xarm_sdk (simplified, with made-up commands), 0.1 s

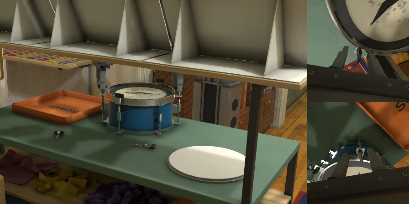R 576 -103 979, 0 0 -100, -52 -85 0, 46. L 390 125 980, 0 0 -100, -57 -82 0, 46. Base. Camera 1731 1103 1386, -75 -61 -27, -64 77 3
right.set_servo_cartesian([575.6, -102.8, 979.2, 180.0, 0.3, -31.6])
right.set_gripper_position(354)
left.set_servo_cartesian([389.7, 124.7, 979.9, -180.0, 0.1, -34.9])
left.set_gripper_position(354)
base.move(0.0, 0.0, 0.0)

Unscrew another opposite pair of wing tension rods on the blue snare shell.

right.set_servo_cartesian([594.5, -96.2, 978.8, 180.0, 0.2, -27.4])
left.set_servo_cartesian([411.6, 133.3, 978.5, -180.0, 0.2, -37.9])
